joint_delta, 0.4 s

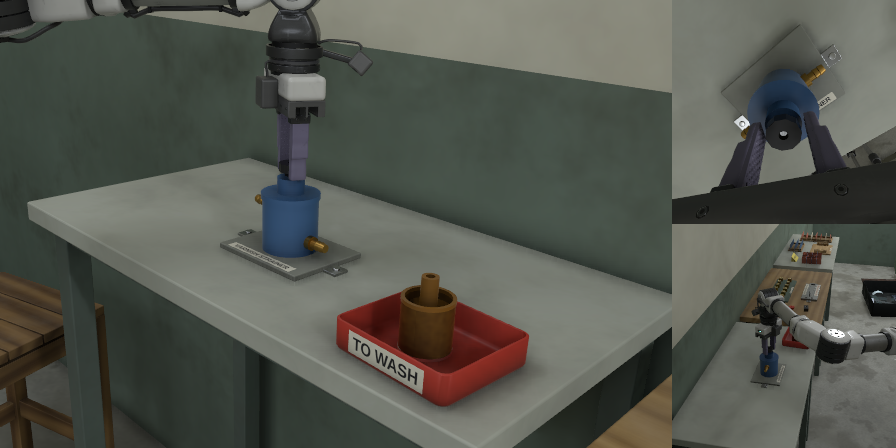R joints -67 99 86 94 81 94 -25, 743 181 981, -1 0 -100, -3 -100 0, 39. Torso joints 641. Camera 435 -712 1241, 36 87 -34, 93 -37 4

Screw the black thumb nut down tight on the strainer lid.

R498528526501475471001500
